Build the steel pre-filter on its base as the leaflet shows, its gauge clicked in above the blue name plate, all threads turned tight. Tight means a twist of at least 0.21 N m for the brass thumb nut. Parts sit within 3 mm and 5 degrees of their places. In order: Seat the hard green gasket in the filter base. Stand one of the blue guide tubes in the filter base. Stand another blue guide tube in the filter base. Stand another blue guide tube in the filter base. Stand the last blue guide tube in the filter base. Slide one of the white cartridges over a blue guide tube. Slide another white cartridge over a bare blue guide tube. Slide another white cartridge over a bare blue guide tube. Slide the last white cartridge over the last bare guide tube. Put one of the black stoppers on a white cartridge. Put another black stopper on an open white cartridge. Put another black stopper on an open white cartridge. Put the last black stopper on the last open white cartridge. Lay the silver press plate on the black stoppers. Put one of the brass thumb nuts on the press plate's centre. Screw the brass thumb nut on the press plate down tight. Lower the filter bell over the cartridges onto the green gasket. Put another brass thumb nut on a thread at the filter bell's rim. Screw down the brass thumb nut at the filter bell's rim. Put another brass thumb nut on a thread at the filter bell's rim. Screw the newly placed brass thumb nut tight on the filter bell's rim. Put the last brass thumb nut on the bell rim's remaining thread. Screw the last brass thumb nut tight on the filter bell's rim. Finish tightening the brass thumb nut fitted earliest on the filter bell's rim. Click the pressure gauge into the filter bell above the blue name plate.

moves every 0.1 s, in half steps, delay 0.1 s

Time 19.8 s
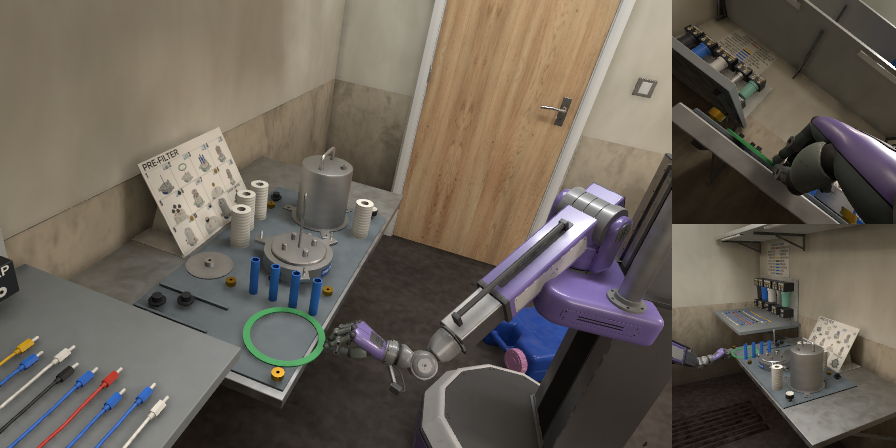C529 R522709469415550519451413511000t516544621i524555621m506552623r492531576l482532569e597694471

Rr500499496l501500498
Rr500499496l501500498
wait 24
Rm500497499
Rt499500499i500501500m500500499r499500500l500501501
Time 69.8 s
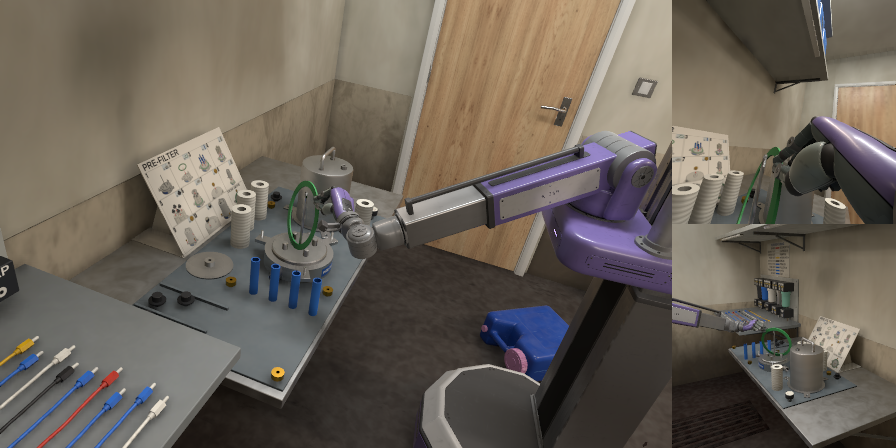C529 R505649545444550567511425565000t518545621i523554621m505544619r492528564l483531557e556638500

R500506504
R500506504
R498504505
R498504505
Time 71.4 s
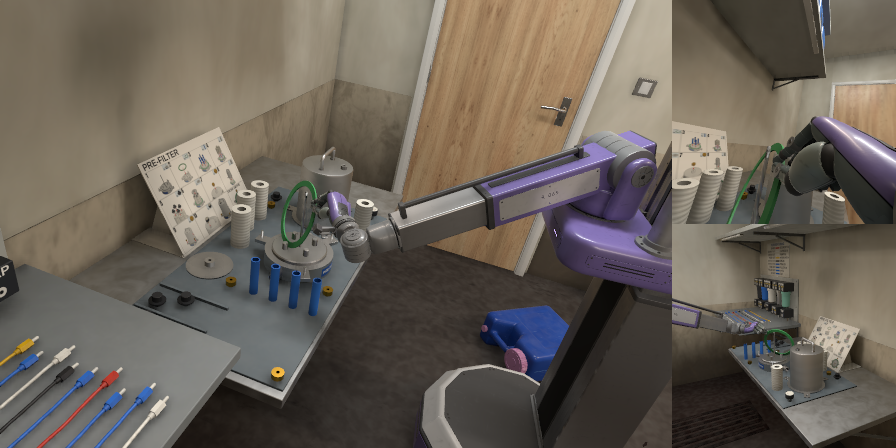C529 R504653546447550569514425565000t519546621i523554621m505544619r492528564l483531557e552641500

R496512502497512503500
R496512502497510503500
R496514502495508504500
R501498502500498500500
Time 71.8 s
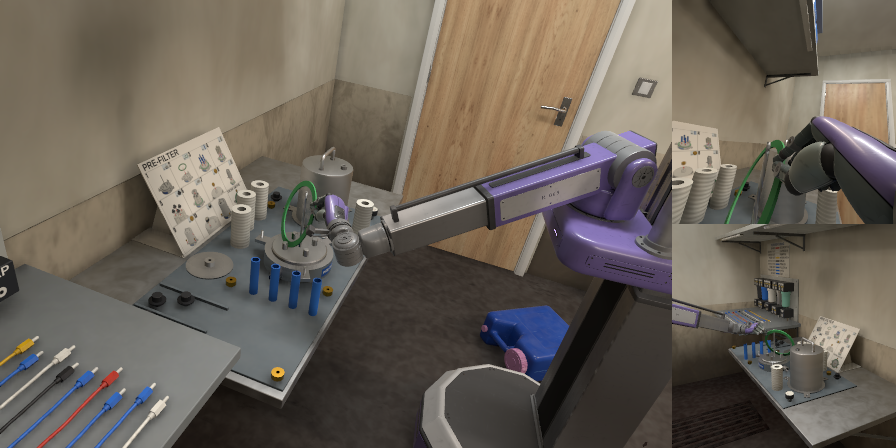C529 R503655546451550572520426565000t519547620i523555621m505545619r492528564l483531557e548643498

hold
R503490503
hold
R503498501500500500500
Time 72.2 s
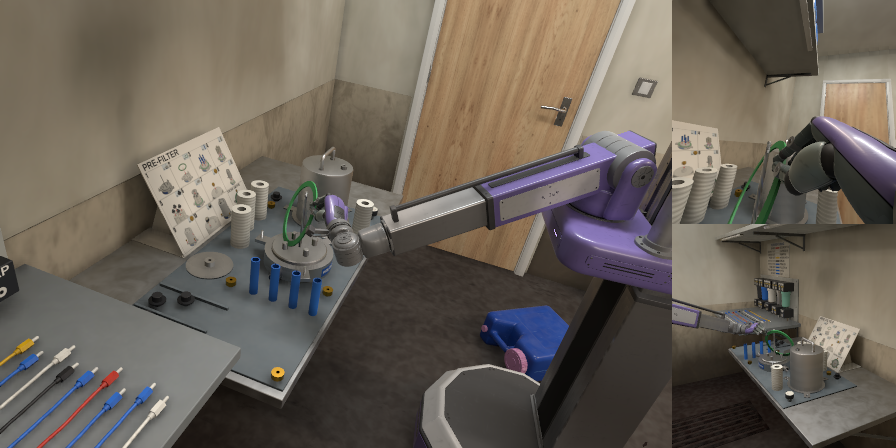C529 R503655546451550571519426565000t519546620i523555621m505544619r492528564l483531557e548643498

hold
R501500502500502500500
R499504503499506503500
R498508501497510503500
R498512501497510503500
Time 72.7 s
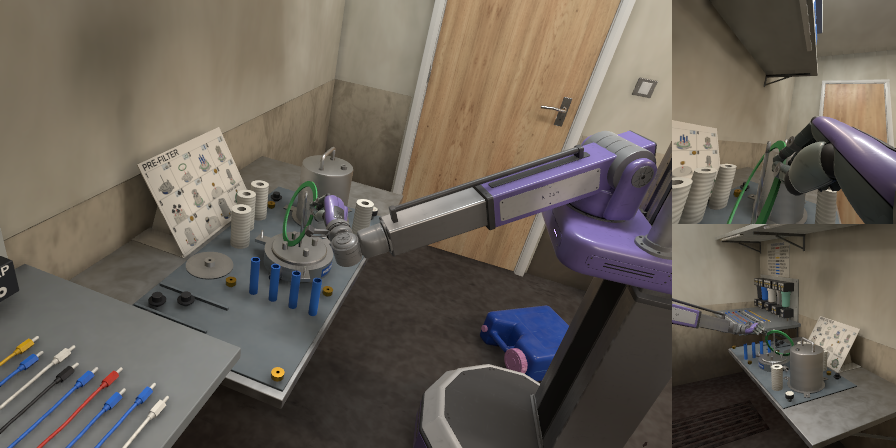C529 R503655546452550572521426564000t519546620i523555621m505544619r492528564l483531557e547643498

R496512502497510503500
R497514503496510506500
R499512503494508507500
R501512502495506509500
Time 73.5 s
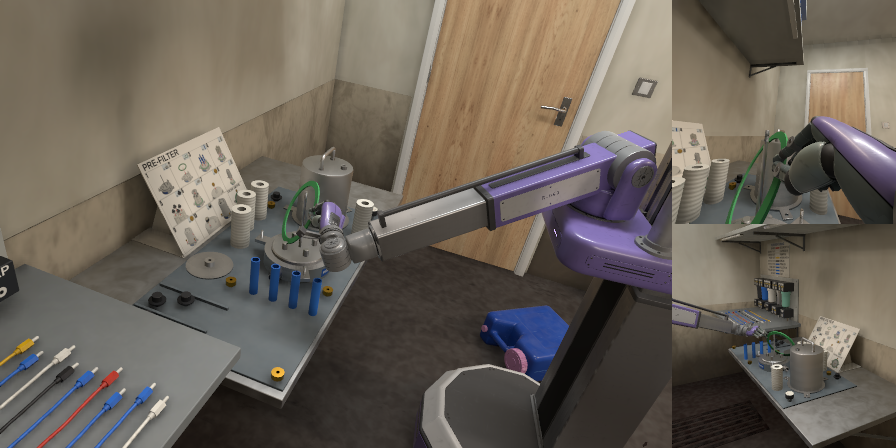C529 R503660546456550574534433566000t519546620i523555621m505545619r492528564l483531557e541646496

R503510501490504511500
R504510498490502511500
R505510498491500509500
R506510499493500508500
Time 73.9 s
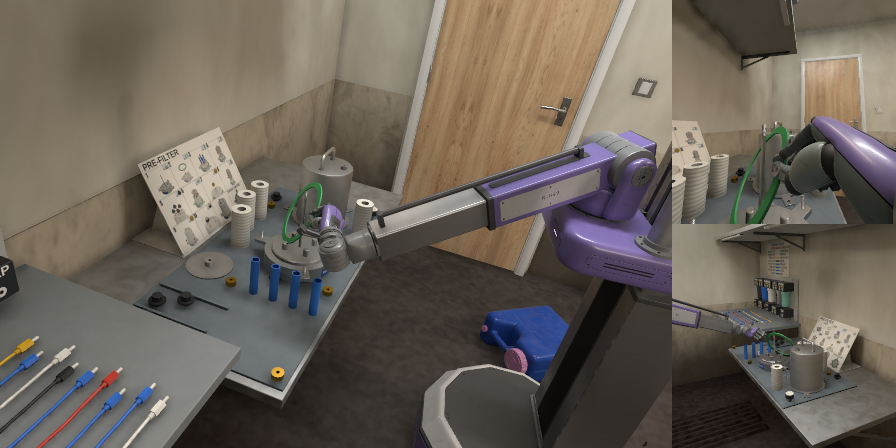C529 R503663546453551572541440569000t519546620i523555621m505545620r492528564l483531557e541646496

R508508499493500508500
R508508499493500508500
R507506497494500505500
hold
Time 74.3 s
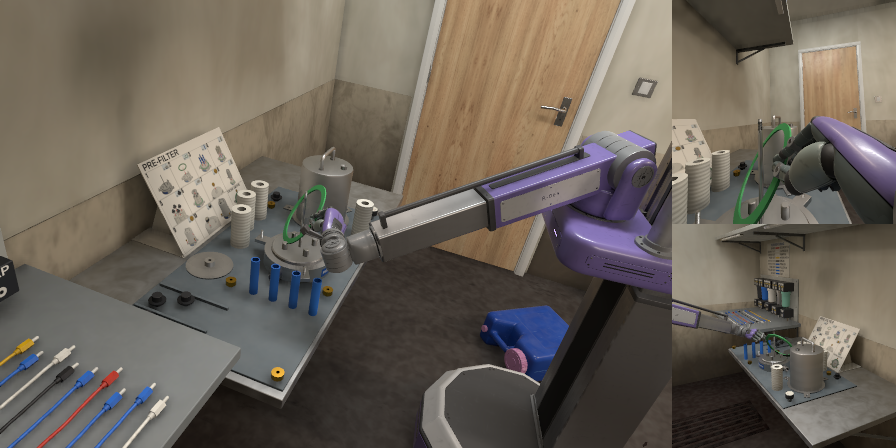C529 R504665545451552569544446572000t519546620i523555621m505545620r492528564l483531557e542646495

hold
hold
hold
hold
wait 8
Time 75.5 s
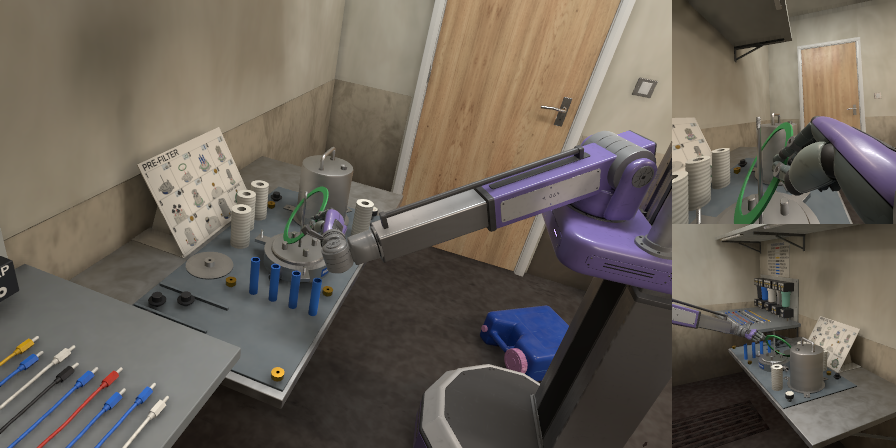C529 R504666544450553569544447573000t519546620i523555621m505545620r492528564l483531557e542646495

R502498505497502503500
R501496508494504507500
R501494513493506510500
R501494513493508510500
R499494512494506507500
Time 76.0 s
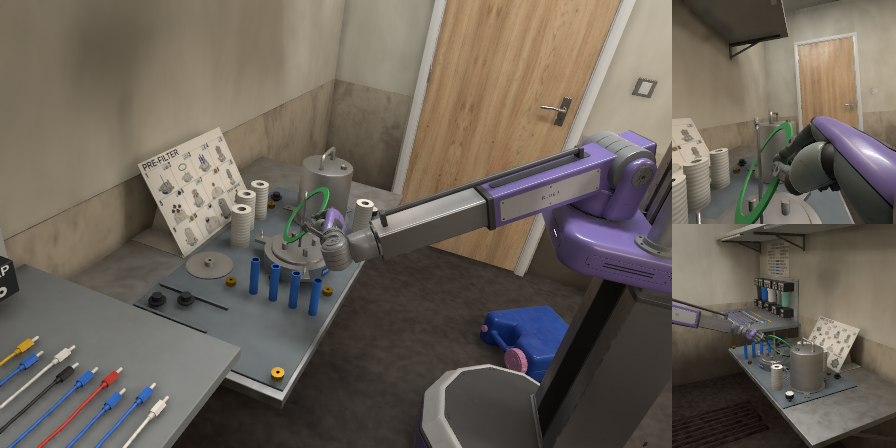C529 R504665546450553568548451573000t519546620i523555621m505545620r492528564l483531557e542645496

R496494511495500504500
R494494511496494500500
R494496511497488497500
R493496508499482494500
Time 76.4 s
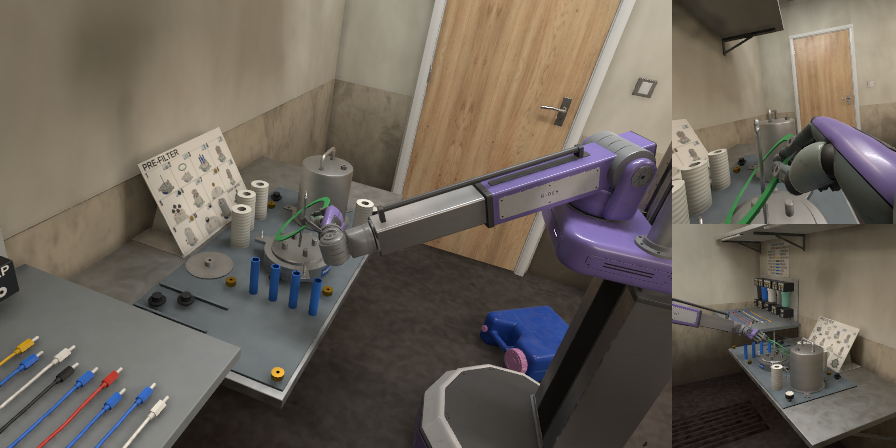C529 R503665547449554567550455574000t520546620i523555621m505544619r492528564l483531557e541643498

R494498505500476491500
R494500501502474490500
R497502497504476489500
R498502496506480493500
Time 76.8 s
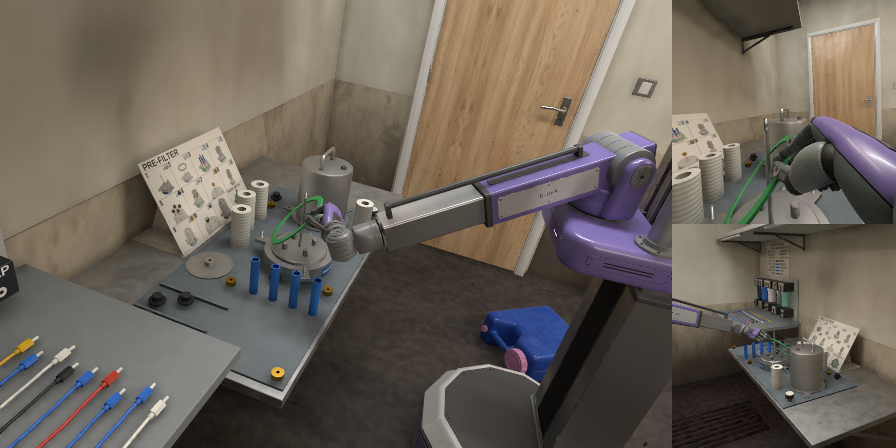C529 R501665548443557559536453580000t520546620i523555621m505544619r492528564l483531557e545642501

hold
R503498501502496499500
hold
hold
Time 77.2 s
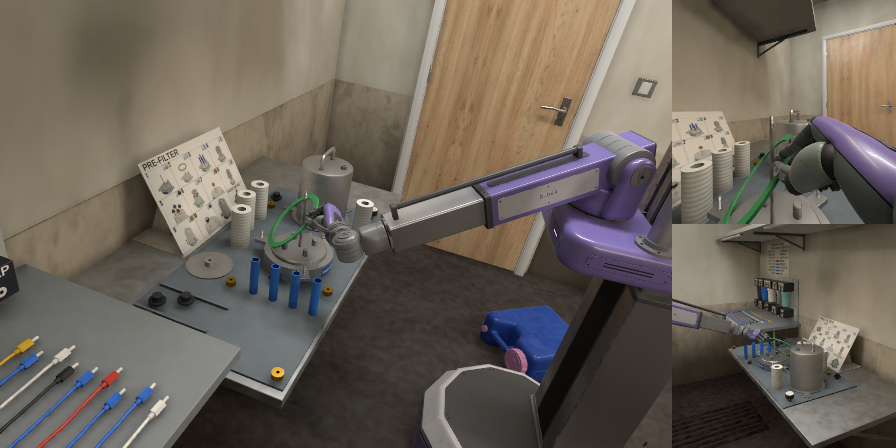C529 R501665547440557556528450582000t520546620i523555621m505544619r492528564l483531557e549643502

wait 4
R513500494
R522502486503498501500
R528506483503498503500
R526510484503498503500
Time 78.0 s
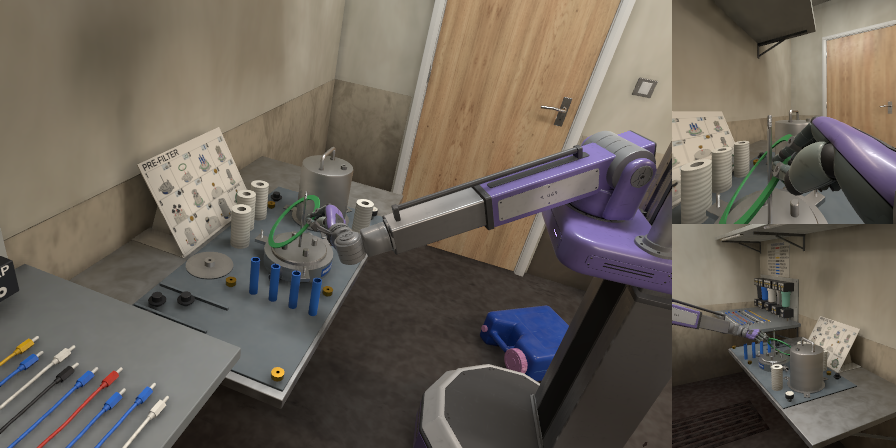C529 R502666546439557556527449582000t520546620i523555621m505544619r492528564l483531557e551644501

R524514485503498503500
R523516483503498503500
R521518484503498503500
R518522485503498503500
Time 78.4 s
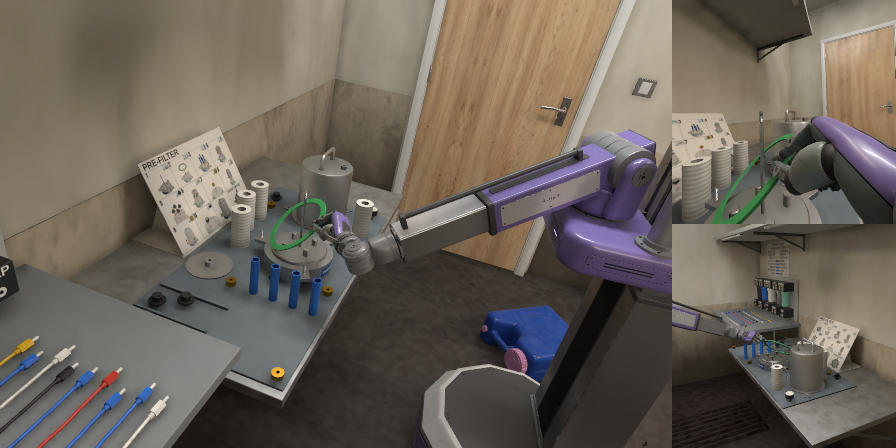C529 R507668542437554556527448581000t520546620i523555621m505544619r492528564l483531557e556647498

R515524489504498500500
R511528491503498501500
R509530491503496501500
R509530491503496503500
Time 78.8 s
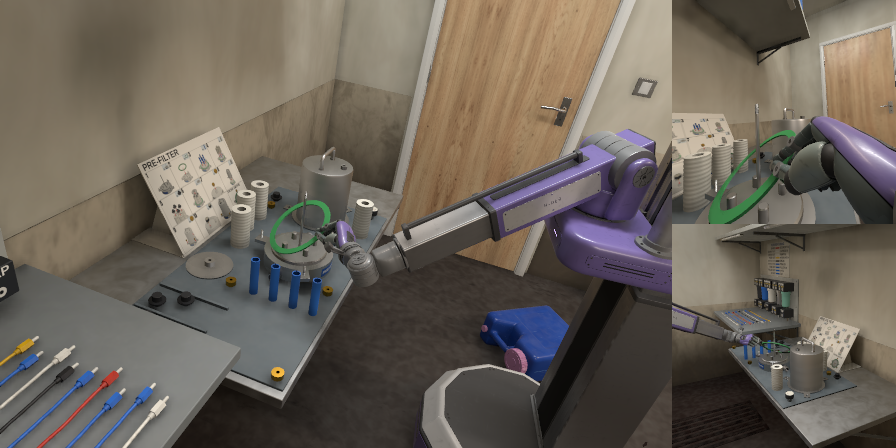C529 R510673540436551557527446580000t521547620i523556621m505544619r492528564l483531557e559653496

R509528491
R510528493503498503500
R508528494
R508530494503498503500
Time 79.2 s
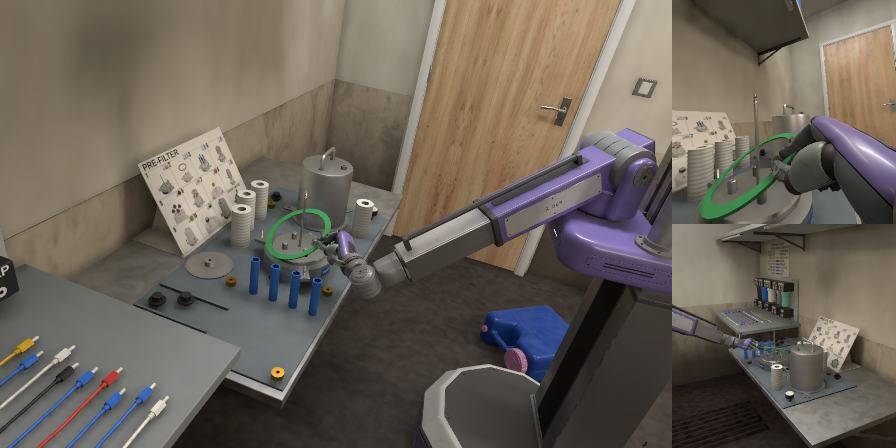C529 R511679538433549556526445579000t521547620i523556621m505543618r492528564l483531557e561660494

R506532495
R506530495503498501500m500501500
R505528498503498501500i498488496
R505526498503498501500
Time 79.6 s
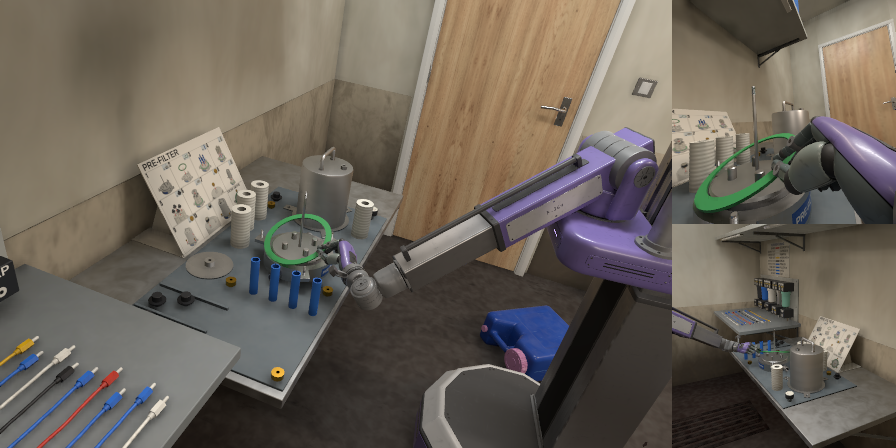C529 R512685536432546556526444578000t521548620i524557622m505543618r492528564l483531557e562667493

R504516498
hold
R500500500500500500500
R501500502
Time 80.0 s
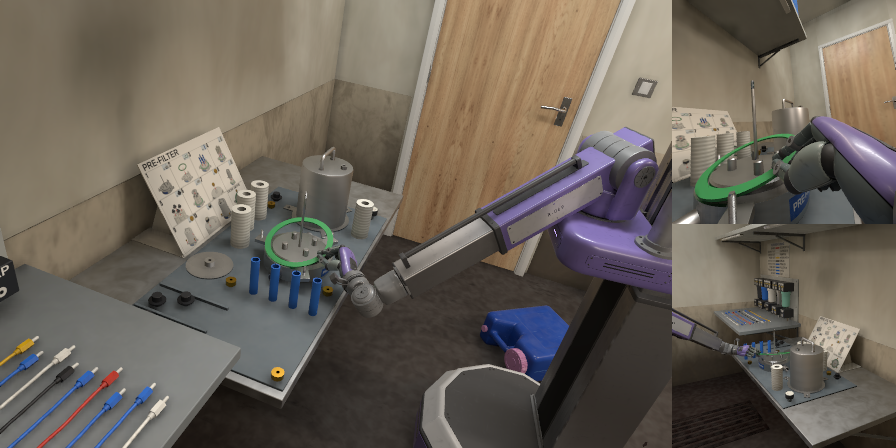C529 R513689536431545556526443578000t522549619i525557622m505543618r492528564l483531557e563671493

hold
R503502501
R503506501
R505510502
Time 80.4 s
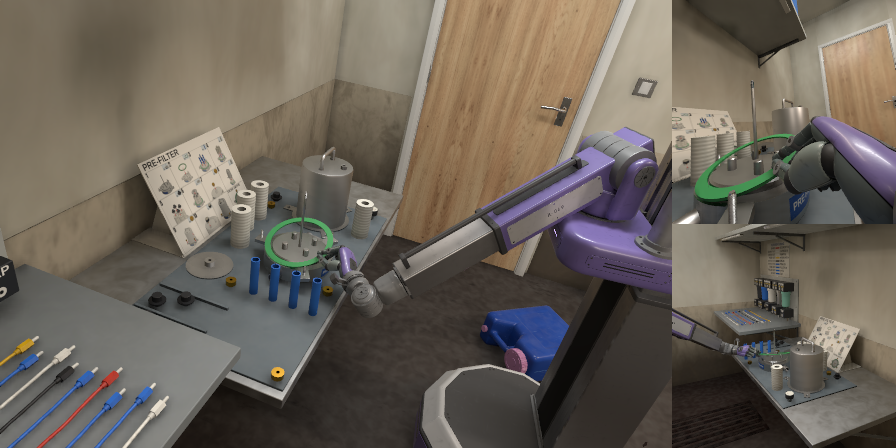C529 R513689536431545556526443578000t522549619i525557622m505543618r492528564l483531557e563671493

R505512502503498501500
R505514502
R505514502
R503510503
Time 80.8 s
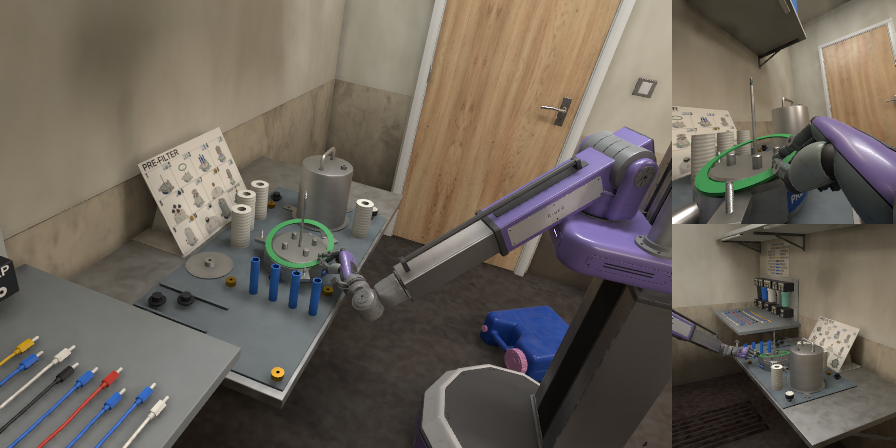C529 R513692536430544556526442577000t522549619i525557622m505543618r492528564l483531557e564674493

R503504501
hold
Rt494503499i497490497m501504502r499501499l501500501
Rt494499500i498492497m501506503r499501501l501500504
Ri498492498r499501504l501500505
Rt493498501i498492498m501507503l500500502
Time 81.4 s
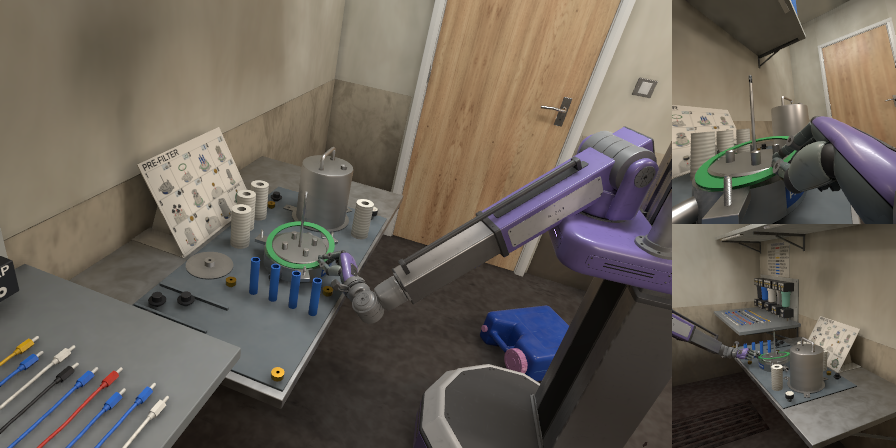C529 R514693536430544556526442577000t523550619i525559622m505543618r492529564l483531557e564675493

Rt492492502i498496499m501512504r500500503l500500502
Rt492485503i498501500m501517504r500500503l500500505
Rt492482504i499504501m501518505r500500507l500501510
Rt490479505m501520506
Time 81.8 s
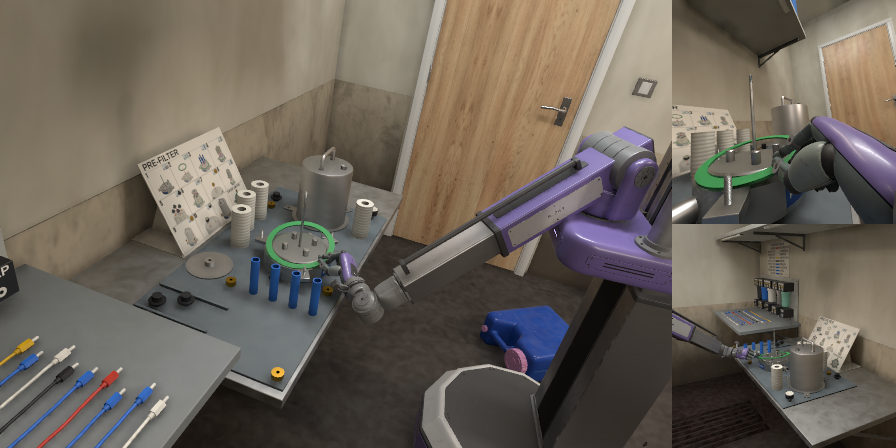C529 R514693536430544556526442577000t523550617i525560622m505544617r492529569l483531561e564675493

Rt488476506i499501500m501521506r500500504
Rt486474506m501519504r500501502
Rt484472507m502518504l500501502
Rt495491502m501503501r499501501
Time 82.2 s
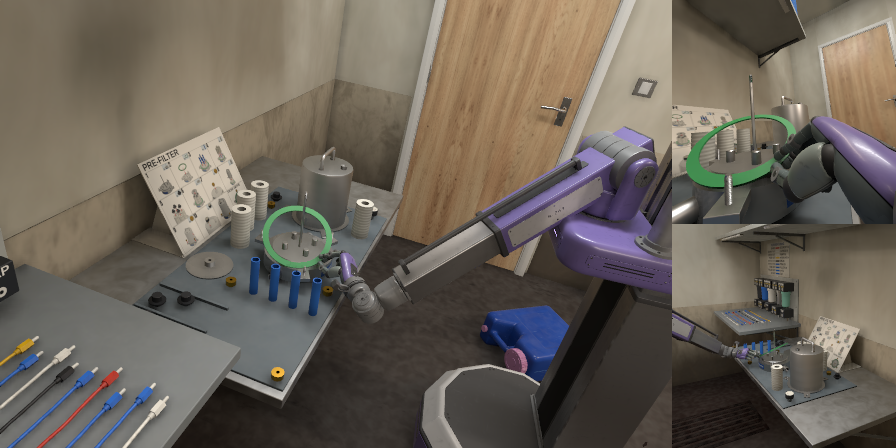C529 R514693536430544556526442578005t521542618i524563623m506560622r492530576l482532569e564675493

Rm500494499
R502502499t496493502m499492499
R504502498m499494499
R506502495
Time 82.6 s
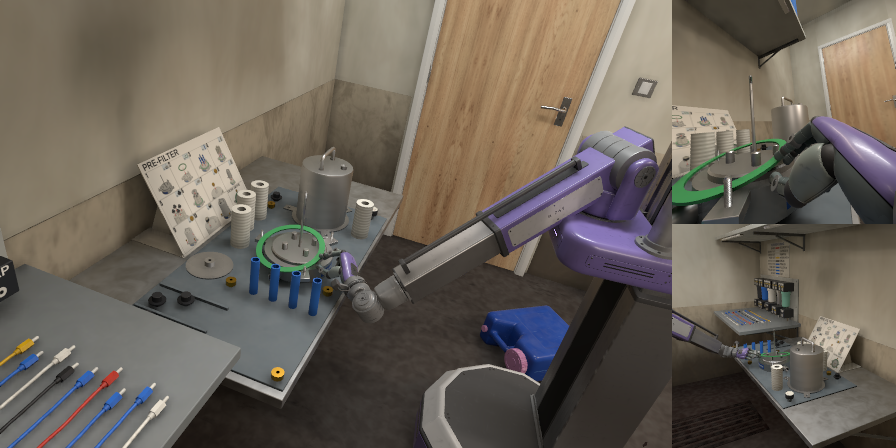C529 R514693536430544556526442577017t515532621i524563623m507566623r491531578l482532570e564675493

R513502490t495492502
R518500485t496493502
R521494484t502503499
R518494485t503506499
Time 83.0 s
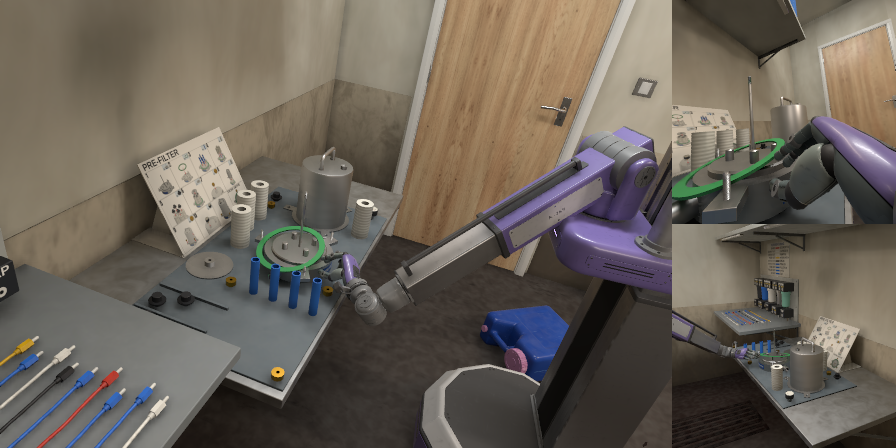C529 R516693534430544556526442577022t511526623i523563623m506563623r491531578l482532570e566675491

R512496492t503506499
R504498498
hold
hold
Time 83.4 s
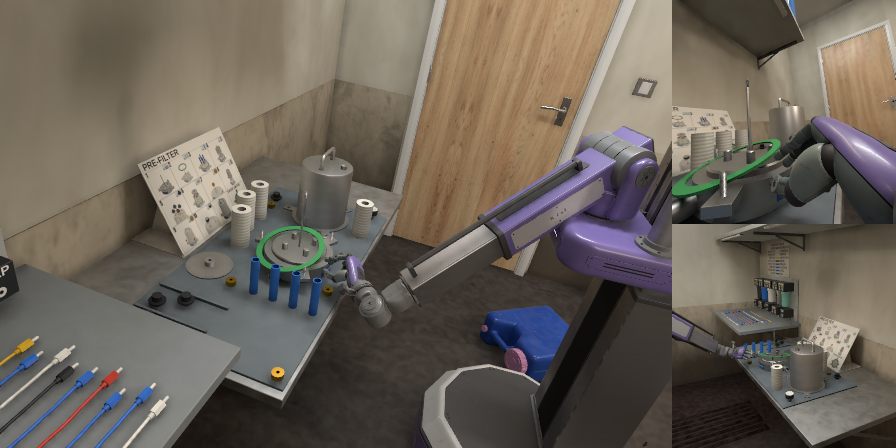C529 R518693532430544556526442577016t515532622i523563623m506563623r491531578l482532570e568674490

hold
hold
hold
R500498500
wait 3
R508476494
R514452492t500498500i500502500m500502500
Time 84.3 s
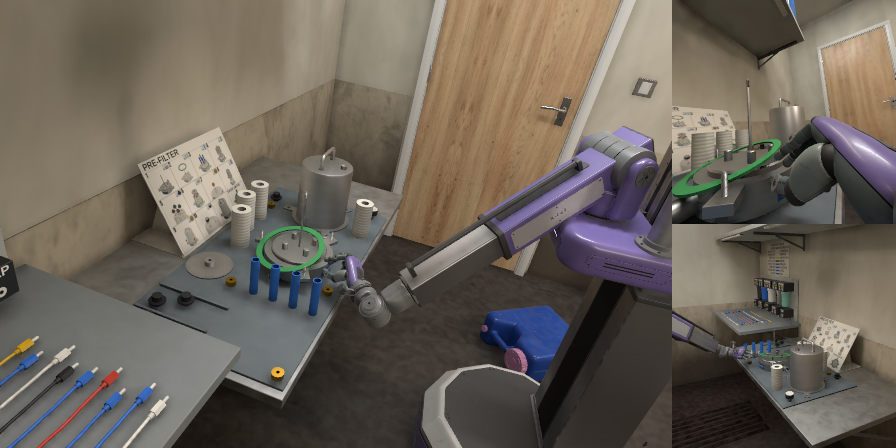C529 R518693532430544556526442577016t515532622i523563623m506563623r491531578l482532570e568674489

R507442501494492496500t500495500i500505500m500505500
R493448523489482490500t500492500i500509500m500509500
R481460550479470477500t500490500i500510500m500510500
R475470566469464466500
